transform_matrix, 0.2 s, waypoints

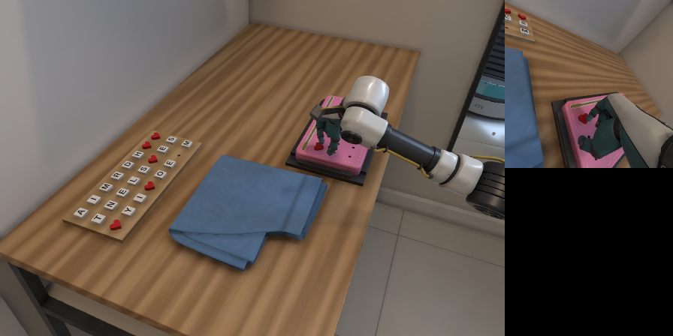R 494 -633 71, 0 -1 -100, 47 -88 1, 18, tips 15 24 124, 15 70 125, 7 43 73, -10 40 66, -21 39 59. Base. Camera 550 219 710, 11 -75 -65, -99 -15 0
matrix: 0.883 0.469 0.003 0.494 0.469 -0.883 -0.012 -0.633 -0.003 0.011 -1.000 0.071; gripper: 0.018; thumb: 0.015 0.024 0.124; index: 0.015 0.070 0.125; middle: 0.007 0.043 0.073; ring: -0.010 0.040 0.066; little: -0.021 0.039 0.059
base: 0.000 0.000 0.000

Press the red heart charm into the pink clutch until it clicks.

matrix: 0.883 0.469 -0.003 0.494 0.469 -0.883 -0.017 -0.633 -0.010 0.014 -1.000 0.068; gripper: 0.017; index: 0.015 0.069 0.125; middle: 0.006 0.043 0.074; ring: -0.010 0.041 0.065; little: -0.021 0.038 0.059
